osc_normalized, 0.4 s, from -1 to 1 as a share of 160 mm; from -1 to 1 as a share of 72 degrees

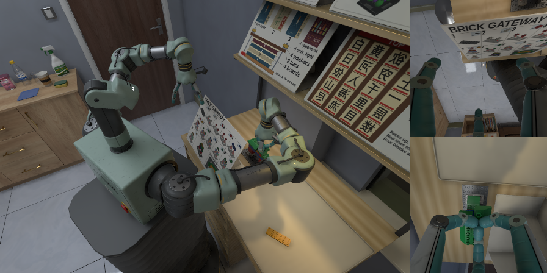R 551 -211 156, 0 0 -100, -64 77 0, 4, tips 0 -10 133, 9 6 132, -9 5 133. L 483 182 336, 0 0 -100, 0 -100 0, 142, tips 0 82 147, 71 -41 147, -71 -41 147. Base. Camera -127 -508 944, 51 51 -70, 65 -76 -8

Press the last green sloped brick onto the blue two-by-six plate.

[0.030, 0.056, -0.101, -0.005, 0.002, -0.032, 1.00, 0.000, -0.009, 0.005, 0.014, -0.001, 0.008, -0.011, 0.009, 0.009, 0.000, 0.002, 0.000, 0.000, 0.000, 0.000, -1.00, 0.000, 0.000, 0.000, 0.000, 0.000, 0.000, 0.000, 0.000, 0.000, 0.000, 0.000, 0.000]
